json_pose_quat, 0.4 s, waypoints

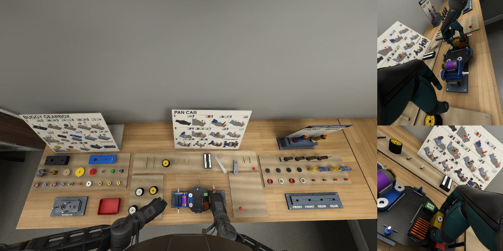R 106 -126 52, 0 1 -100, 100 0 0, 26, tips 15 17 124, 15 73 126, 7 45 63, -11 43 56. L 80 144 111, 0 1 -100, -58 81 1, 17, tips 15 -24 124, 15 -70 125, 6 -43 74, -10 -40 66. Base. Head 0 69. Camera 216 0 887, 36 0 -93, 0 -100 0
{"right": {"position": [0.106, -0.126, 0.052], "rotation": [0.006, -0.706, -0.708, -0.004], "gripper": 0.026, "thumb": [0.015, 0.017, 0.124], "index": [0.015, 0.073, 0.126], "middle": [0.007, 0.045, 0.063], "ring": [-0.011, 0.043, 0.056]}, "left": {"position": [0.080, 0.144, 0.111], "rotation": [0.000, -0.304, 0.953, 0.003], "gripper": 0.017, "thumb": [0.015, -0.024, 0.124], "index": [0.015, -0.070, 0.125], "middle": [0.006, -0.043, 0.074], "ring": [-0.010, -0.040, 0.066]}, "base": [0.000, 0.000, 0.000], "head": [-0.002, 1.201]}

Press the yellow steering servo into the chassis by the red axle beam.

{"right": {"position": [0.105, -0.126, 0.056], "rotation": [0.005, -0.705, -0.709, -0.003], "gripper": 0.030, "thumb": [0.015, 0.016, 0.124], "index": [0.015, 0.078, 0.125], "middle": [0.006, 0.044, 0.073], "ring": [-0.010, 0.040, 0.066]}, "left": {"position": [0.080, 0.145, 0.111], "rotation": [0.000, -0.305, 0.952, 0.004], "gripper": 0.018, "index": [0.015, -0.069, 0.125], "ring": [-0.010, -0.041, 0.065]}, "head": [-0.005, 1.201]}
